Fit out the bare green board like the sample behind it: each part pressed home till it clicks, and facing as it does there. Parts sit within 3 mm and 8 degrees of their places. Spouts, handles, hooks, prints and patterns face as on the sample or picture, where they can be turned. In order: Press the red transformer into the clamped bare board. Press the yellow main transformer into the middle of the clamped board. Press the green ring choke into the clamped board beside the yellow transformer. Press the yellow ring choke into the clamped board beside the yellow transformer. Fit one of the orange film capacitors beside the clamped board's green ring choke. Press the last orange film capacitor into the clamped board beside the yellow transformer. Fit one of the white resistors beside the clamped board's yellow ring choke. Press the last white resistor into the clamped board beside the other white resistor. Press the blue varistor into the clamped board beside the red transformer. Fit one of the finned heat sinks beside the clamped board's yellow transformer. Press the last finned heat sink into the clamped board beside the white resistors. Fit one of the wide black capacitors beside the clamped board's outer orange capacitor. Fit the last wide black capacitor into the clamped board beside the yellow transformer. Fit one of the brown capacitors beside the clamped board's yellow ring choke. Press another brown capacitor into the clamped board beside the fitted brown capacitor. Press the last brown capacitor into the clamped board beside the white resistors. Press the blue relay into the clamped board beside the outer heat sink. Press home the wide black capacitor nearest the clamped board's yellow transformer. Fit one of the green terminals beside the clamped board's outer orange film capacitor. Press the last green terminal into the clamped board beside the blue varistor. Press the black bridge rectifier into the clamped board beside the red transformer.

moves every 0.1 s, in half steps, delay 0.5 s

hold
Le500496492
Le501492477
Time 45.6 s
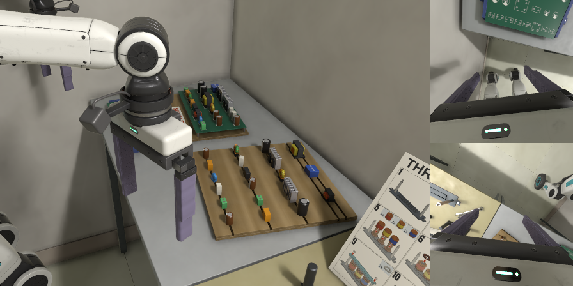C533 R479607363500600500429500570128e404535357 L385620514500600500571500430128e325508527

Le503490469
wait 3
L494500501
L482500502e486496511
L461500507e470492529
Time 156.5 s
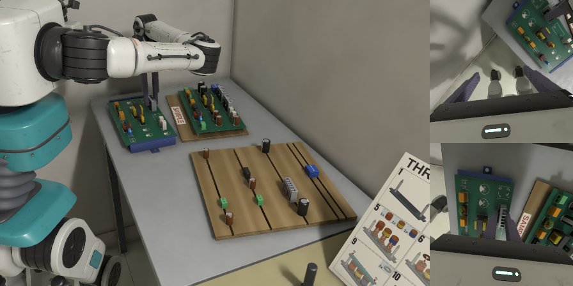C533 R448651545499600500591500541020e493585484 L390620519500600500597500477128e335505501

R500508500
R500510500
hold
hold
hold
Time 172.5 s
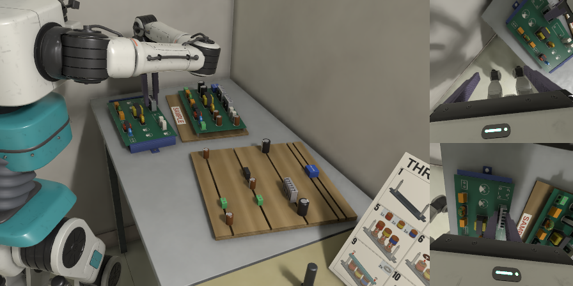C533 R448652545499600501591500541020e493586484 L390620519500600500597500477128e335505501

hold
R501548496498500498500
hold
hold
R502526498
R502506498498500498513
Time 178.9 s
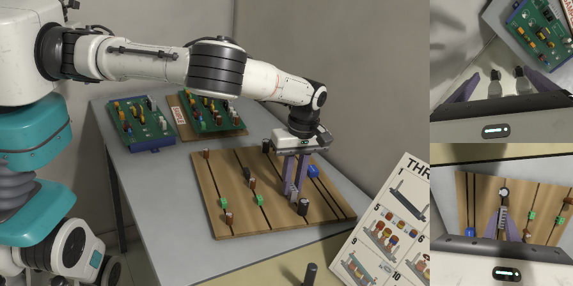C533 R552654436500600500402500480020e501556389 L390620519500600500597500477128e335505501

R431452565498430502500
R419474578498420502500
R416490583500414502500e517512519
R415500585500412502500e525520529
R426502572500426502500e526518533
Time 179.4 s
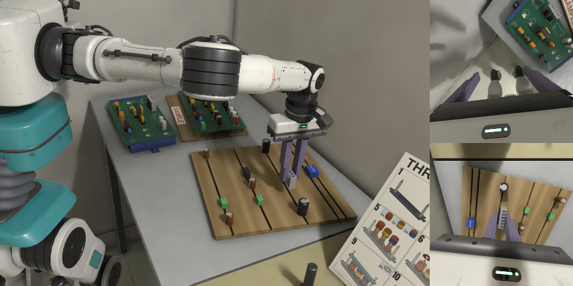C533 R547641441501600500407501464021e498554386 L390620519499600500597501477128e335505501

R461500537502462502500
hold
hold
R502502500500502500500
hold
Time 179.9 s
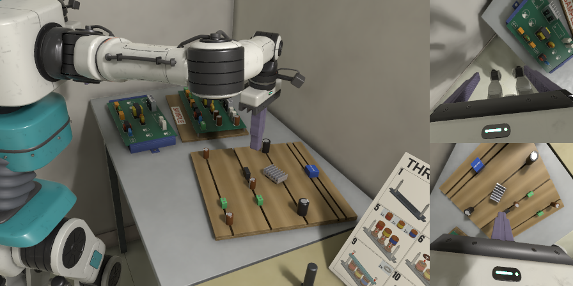C533 R525636462500600499459500409000e503557392 L390620519500600500597500477128e336504501

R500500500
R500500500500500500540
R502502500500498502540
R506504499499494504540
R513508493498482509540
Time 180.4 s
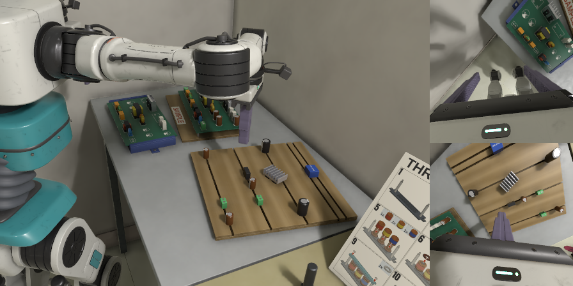C533 R522637465500600500468500405000e504557393 L390620519500600500597500477128e336504501

R522512489498468517540
R533518484497456523540
R537520481496450526526
R539520481496448526500
R541520481496446528500
R540520479496446528500
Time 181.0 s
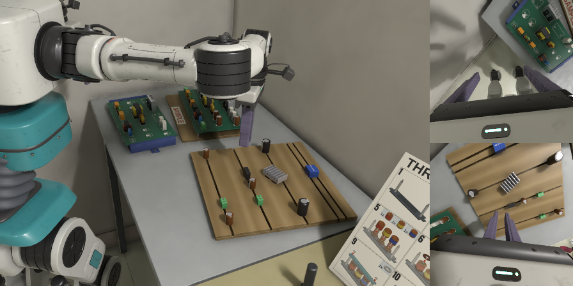C533 R524638464495600499477498403041e505558395 L390620519500600500597500477128e336504501

R542520478496448526500
R538518479495452524500
R533514482496460519500
R524510488499472513500
R513504493499484506500
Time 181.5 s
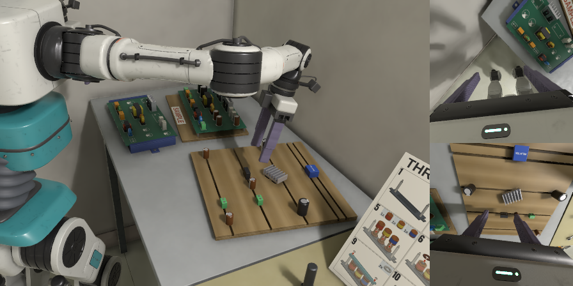C533 R534643459472595487526494404074e512564409 L390620519500600500597500477128e336504501

R505502497
hold
hold
R502502498
R502510498500498500500
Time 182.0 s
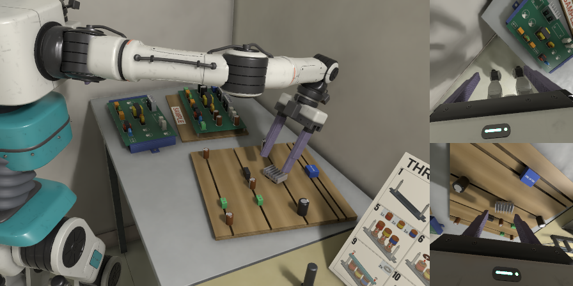C533 R543647454462588473559500419074e515571423 L390620519500600500597500477128e336504501

R502520500
R500528500500498500500
R500532500
R500526500
R502516500500500498460
R502506500500500498460
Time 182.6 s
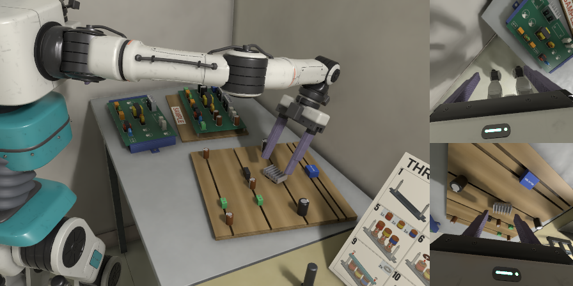C533 R543649454462588472561500420074e515571424 L390620519500600500597500477128e336504501

R500502500500500500460
R500500500500500500460
R500500500500500500490
R500500500500500500490
R500500500500500500490
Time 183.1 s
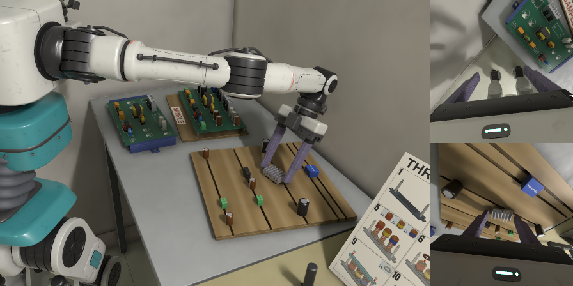C533 R543655454463588471561500421074e515573425 L390620519500600500597500477128e336504501

R500496500
R500488500
R500478500
R498472500
R496466501502498502500
R494464501505494503500
R490462502512488506500
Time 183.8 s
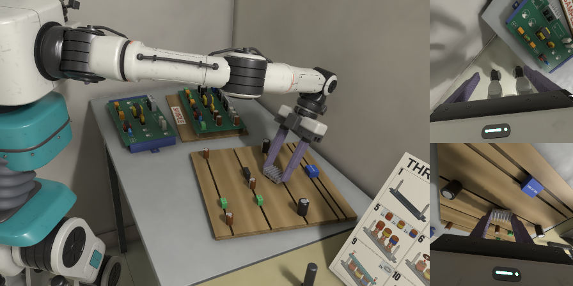C533 R543654454463588471561500421055e515573425 L390620519500600500597500477128e336504501

R484464504519480510500
R482468504526472515500
R480474504532466515500
R477482505535462517500
R473490506537460518500
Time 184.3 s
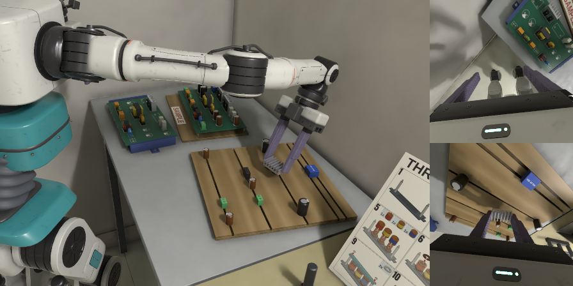C533 R543646454463589473564503423055e515570421 L390620519500600500597501477128e336504501

R471496507537460518500
R470498505537462518500
R468498505537462518500e496502480
R468498503537460518500
R466496506537460516500
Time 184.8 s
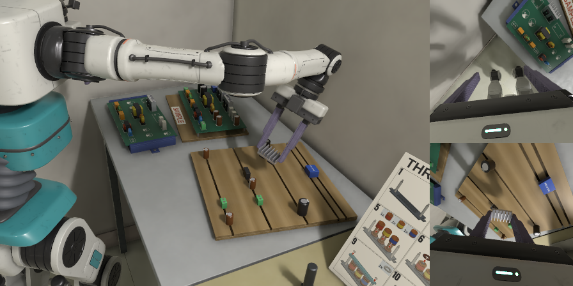C533 R537639455457589485581531450055e513565413 L390620519500600500597500477128e336504501

R466496504535460517500
R464496504537460518500
R464496504537460518500
R466496502537460518500
R466496502537460518500
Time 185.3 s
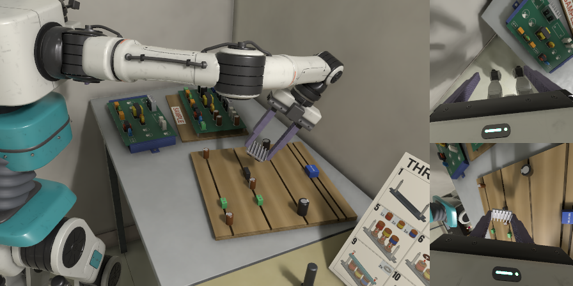C533 R528638457445584498584555498055e511565408 L390620519500600500597501477128e336505501

R467498501537462516500
R467498499537460516500
R467502499537460516500
R469508501537460518500
R473512498535460519500
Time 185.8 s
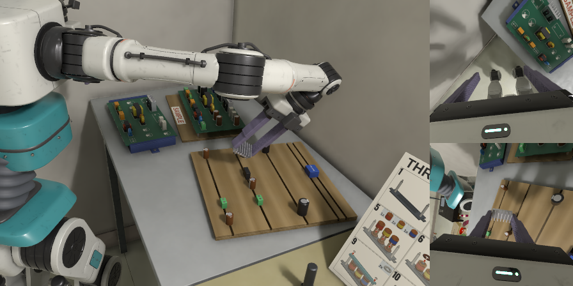C533 R519637458432573502565559547055e512565408 L390620519500600500597500477128e336504501

R475516497535460517500
R477518497537460516500
R479520497537460516500
R483522498537462516500
R485522497532466515500
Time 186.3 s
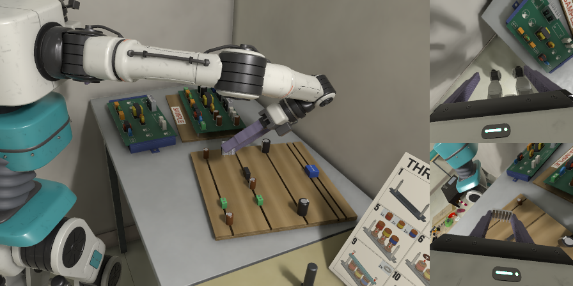C533 R510638457420561498531544584055e513568413 L390620519500600500597500477128e336504501

R489522496525472511500
R491522498520478508500
R496520499512488506500
R498516498505494503500
R500512500
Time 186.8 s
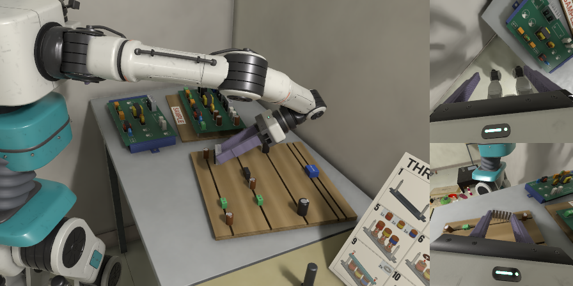C533 R504644457414550486492514599055e515573422 L390620519500600500597500477128e336504501

R500508500
hold
hold
hold
R500506500502500500500
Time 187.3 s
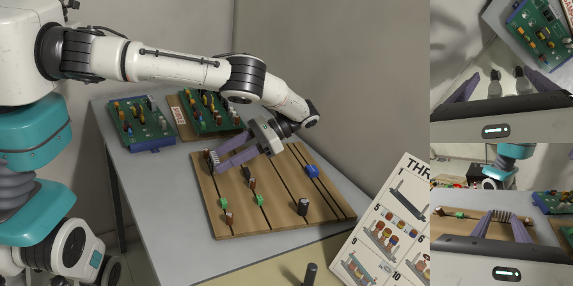C533 R503649456414547480477500597055e515576427 L390620519500600500597500477128e336504501

R500512500502500498500
R500514500
R500514500
R500510502
R500506502
hold
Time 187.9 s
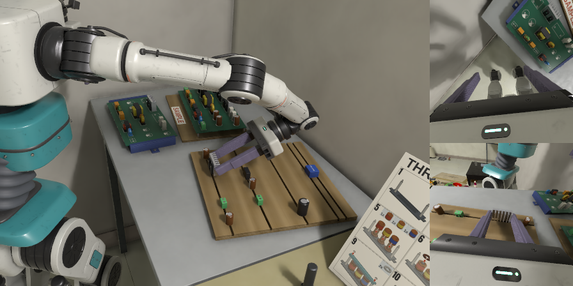C533 R502650456414547480477500597055e515576427 L390620519500600500597500477128e336504501

hold
hold
R500502500
R500502500500500500517
hold
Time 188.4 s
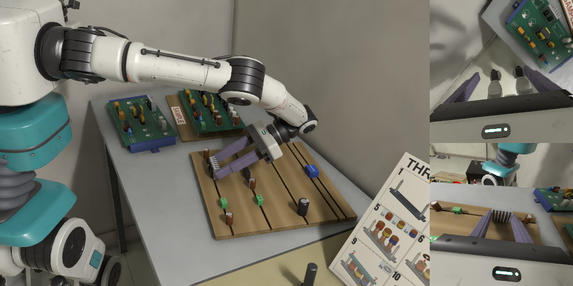C533 R503653457415548480477500597055e515577429 L390620519500600500597500477128e336504501

hold
hold
hold
hold
hold
R500494500
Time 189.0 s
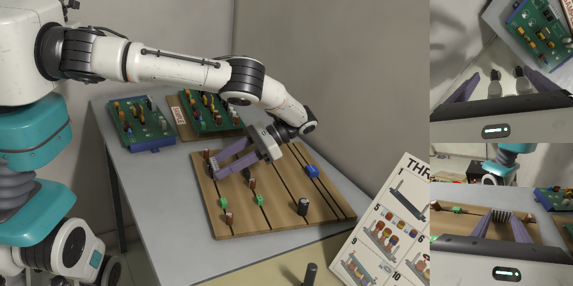C533 R503654456415548480477500597065e515578429 L390620519500600500597500477128e336504501

R500488498
R500480498
R500472500
R500468502
R500470500500502500500
R500474500499506496500
R500480500496512493500
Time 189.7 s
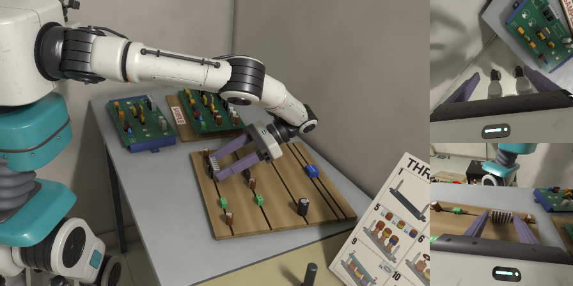C533 R502652456415548480477500597072e515576427 L390620519500600500597500477128e336504501

R500490500491522486500
R500496500485530481500
R500498500485534477500
R500500500484538473500e480472429
R500500500484540473500
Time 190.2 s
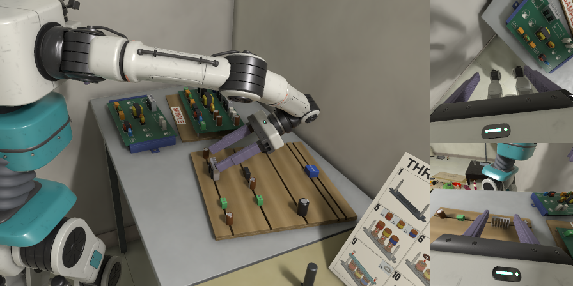C533 R503644456415550483481501598072e515572421 L390620519500600500597501477128e336505501

R500500500484538473500
R502500500482538473500
R502502502484538473466
R500502500484538475500
R500502500484538475500
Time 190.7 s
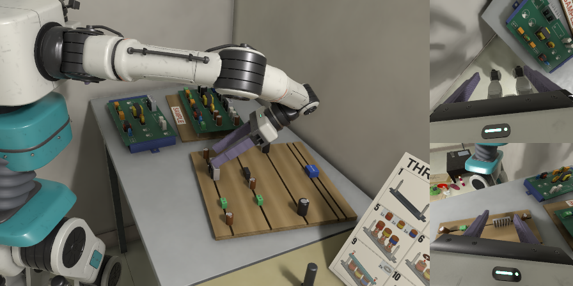C533 R503643456423564497509515599072e511565407 L390620519500600500597501477128e336504501

R500502500484538473500e472476465
R500502500482538473500
R502504500484540473500
R502506500484540473500
R500504500484538475500
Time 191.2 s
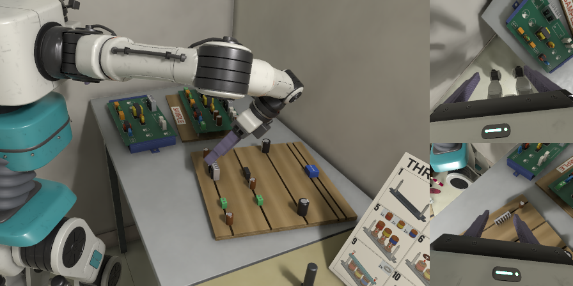C533 R503644456444582510547522585060e503557392 L390620519500600500597501477128e336504501

R500502500482538475500
R500502500482538475500
R500504500485534477500e505486513
R500504500489528480500
R500502500493522485500
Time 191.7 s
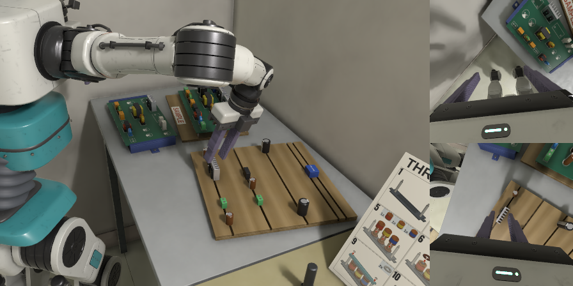C533 R503645456472595512580517558038e496549385 L390620519500600500597501477128e336504501

R500502500494512493500
R500502500497506497500
hold
hold
R500500500
